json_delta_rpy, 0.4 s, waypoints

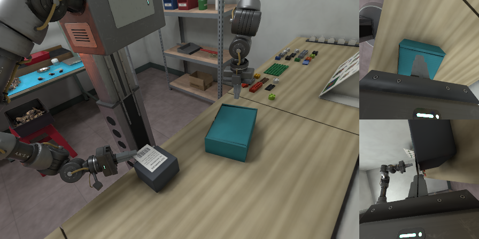R 201 -273 80, 69 72 -7, -3 -7 -100, 0. L 467 131 143, 0 0 -100, 100 5 0, 0. Base. Camera 633 -568 596, -44 65 -62, 87 48 -12

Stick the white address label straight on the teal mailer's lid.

{"right": {"position": {"x": 0.0, "y": 0.0, "z": 40.0}, "rotation": {"roll": 0.3, "pitch": 0.6, "yaw": 0.4}, "grip": 0.04}, "left": {"position": {"x": -0.6, "y": -1.1, "z": 0.0}, "rotation": {"roll": 0.2, "pitch": -0.7, "yaw": 0.1}}}
